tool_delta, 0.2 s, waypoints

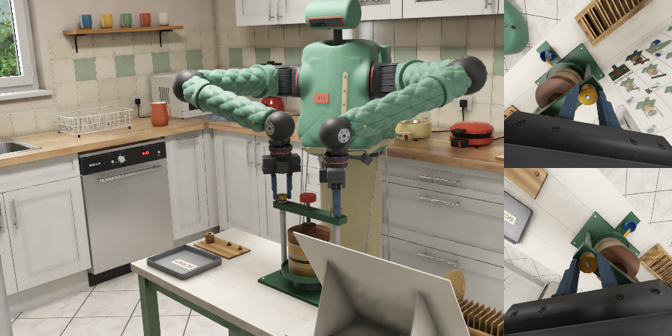R 67 497 1679, 0 100 1, 100 0 8, 31. L 208 496 1523, 0 100 0, -13 0 -99, 31. Base. Camera 762, -1 24 97, 100 5 0

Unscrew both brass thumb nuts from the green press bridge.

R499500501500499501515 L500500501500500501515 B500500500
